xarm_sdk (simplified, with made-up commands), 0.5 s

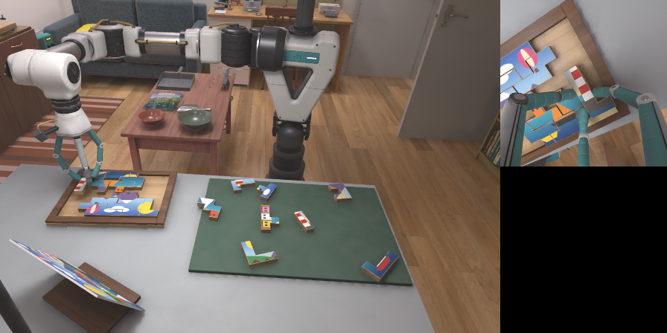R 486 -509 46, 0 0 -100, -75 -66 0, 27, tips 0 -19 199, 19 11 200, -16 9 199. Base. Camera 1127 24 615, -81 -13 -58, -18 98 4
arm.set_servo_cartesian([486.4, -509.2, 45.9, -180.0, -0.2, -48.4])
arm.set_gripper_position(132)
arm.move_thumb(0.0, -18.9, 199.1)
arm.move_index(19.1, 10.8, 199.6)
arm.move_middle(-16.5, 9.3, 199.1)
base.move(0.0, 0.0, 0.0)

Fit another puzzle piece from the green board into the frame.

arm.set_servo_cartesian([485.9, -506.9, 39.2, -179.9, -0.2, -48.4])
arm.set_gripper_position(59)
arm.move_thumb(0.0, -17.1, 198.4)
arm.move_index(14.9, 8.2, 198.5)
arm.move_middle(-14.4, 9.8, 198.8)
base.move(0.0, -0.1, 0.0)
